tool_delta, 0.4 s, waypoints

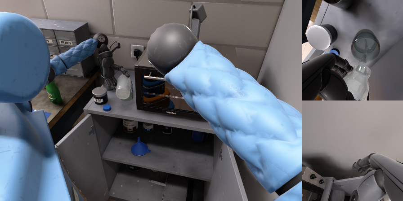R 135 270 396, 3 66 75, 88 34 -33, 96, tips 17 -13 122, 29 106 124, 6 107 125, -18 107 121. L -133 527 857, 75 35 -57, 45 -89 3, 55, tips 17 -7 124, 26 -77 125, 6 -79 125, -15 -75 121. Camera 1574, 0 60 80, 100 0 0

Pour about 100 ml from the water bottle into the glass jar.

R500500500500500500500 L500500500499499499486t502470496i499517497m500511498r500504499
